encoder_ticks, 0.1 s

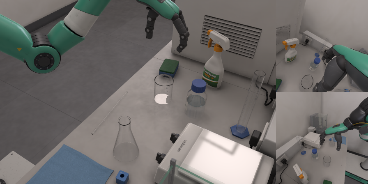R joints -57 38 98 -33 -108 42, 525 504 269, 3 6 -100, 100 -5 3, 103, tips 22 -4 153, 30 118 155, 6 120 154. Camera 887 -217 727, -41 64 -65, 84 54 0
1403,2477,3168,1676,815,2531,103,22,-4,153,30,118,155,6,120,154

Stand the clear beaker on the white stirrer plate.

1394,2417,3236,1666,842,2619,100,21,-2,153,30,119,155,6,119,154
